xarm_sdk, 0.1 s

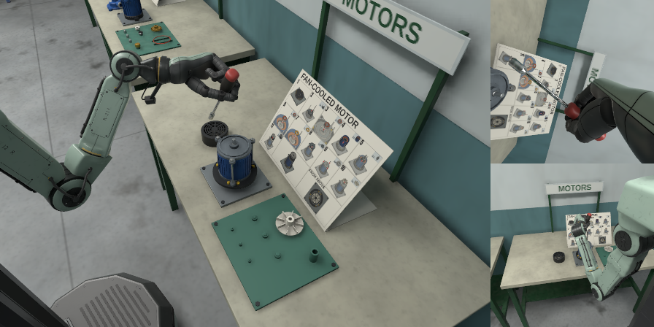R 608 -142 330, 27 -90 -36, 96 23 14, 0, tips 20 51 146, 27 63 147, 8 60 146, -13 52 68. Base. Camera 149 -704 835, 46 51 -72, 74 -67 0
arm.set_servo_cartesian([608.4, -141.9, 329.6, 158.8, 67.5, 83.9])
arm.set_gripper_position(0)
arm.move_thumb(19.5, 50.9, 145.6)
arm.move_index(27.5, 63.0, 147.5)
arm.move_middle(7.6, 60.1, 146.1)
arm.move_ring(-13.3, 52.2, 67.8)
base.move(0.0, 0.0, 0.0)

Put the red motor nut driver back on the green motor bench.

arm.set_servo_cartesian([632.1, -114.8, 316.8, 160.1, 53.7, 83.8])
arm.move_thumb(23.0, 75.8, 134.7)
arm.move_index(26.2, 44.1, 138.4)
arm.move_middle(6.2, 50.2, 140.1)
arm.move_ring(-13.3, 52.0, 67.7)
base.move(-0.2, 0.0, 0.0)
